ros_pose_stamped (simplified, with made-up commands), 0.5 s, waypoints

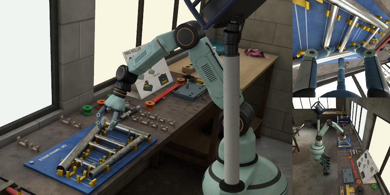R 490 135 928, 9 43 -90, 16 88 44, 37, tips 0 -27 147, 23 14 146, -23 13 147. Base. Camera -382 1378 1707, 45 -81 -38, -86 -51 7
pose: {position: {x: 0.4903, y: 0.1354, z: 0.9281}, orientation: {x: 0.091, y: 0.970, z: 0.223, w: 0.026}}
gripper: {position: 0.0373}
thumb: {thumb_x: 0.0000, thumb_y: -0.0269, thumb_z: 0.1466}
index: {index_x: 0.0228, index_y: 0.0136, index_z: 0.1463}
middle: {middle_x: -0.0230, middle_y: 0.0131, middle_z: 0.1465}
base: {forward: 0.0000, left: 0.0000, turn_left: 0.000}

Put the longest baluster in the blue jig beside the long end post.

pose: {position: {x: 0.5638, y: -0.0013, z: 0.9404}, orientation: {x: 0.345, y: 0.891, z: 0.274, w: 0.110}}
thumb: {thumb_x: 0.0000, thumb_y: -0.0265, thumb_z: 0.1460}
index: {index_x: 0.0228, index_y: 0.0138, index_z: 0.1463}
middle: {middle_x: -0.0229, middle_y: 0.0130, middle_z: 0.1466}
base: {forward: 0.0001, left: 0.0001, turn_left: 0.000}
